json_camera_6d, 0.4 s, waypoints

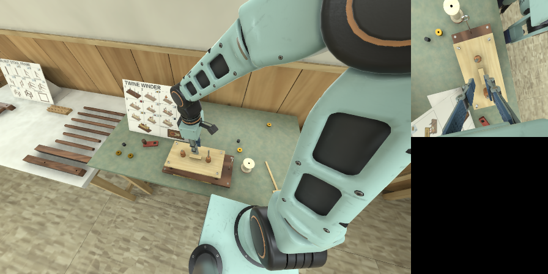R -39 43 600, 4 58 81, -23 80 -56, 28. Base. Camera 692, 0 -57 -82
{"arm": {"position": [-0.039, 0.043, 0.600], "rotation": [0.972, 0.164, -0.170, -0.232, 0.797, -0.558], "gripper": 0.028}, "base": [0.000, 0.000, 0.000]}

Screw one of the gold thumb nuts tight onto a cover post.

{"arm": {"position": [0.031, -0.016, 0.586], "rotation": [0.970, 0.176, -0.168, -0.241, 0.793, -0.560], "gripper": 0.050}, "base": [0.000, 0.000, 0.000]}
